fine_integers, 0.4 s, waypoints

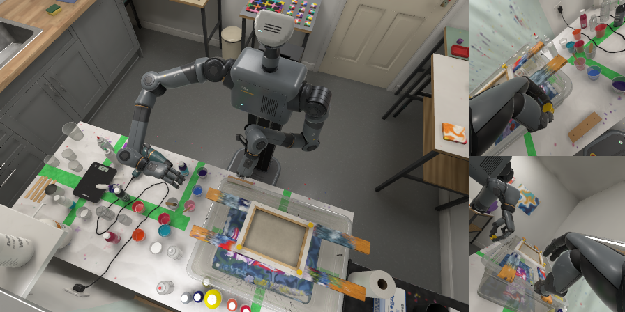R 539 -203 366, 0 63 -77, 1 77 63, 55, tips 17 11 124, 27 82 125, 6 83 125, -16 82 121. L 341 31 264, -17 -4 -98, -99 0 17, 0, tips 16 -38 122, 25 -61 125, 6 -46 122, -14 -43 57. Base. Camera 804 178 1365, -42 -18 -89, -41 91 1
53891,-20310,36569,155,29580,10559,5472,1655,1111,12373,2675,8205,12505,560,8261,12486,-1572,8197,12115,34149,3142,26449,21140,-21120,-1376,0,1594,-3769,12191,2481,-6150,12479,560,-4554,12197,-1354,-4276,5676,0,0,0

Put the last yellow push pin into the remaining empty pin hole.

53920,-20263,36569,153,29585,10551,5470,1652,1059,12365,2641,8194,12504,560,8275,12478,-1573,8198,12115,42223,12070,29384,20405,-22654,461,0,2233,-6694,10713,2282,-3856,11479,560,-3899,11835,-1346,-4285,5679,-1,0,2
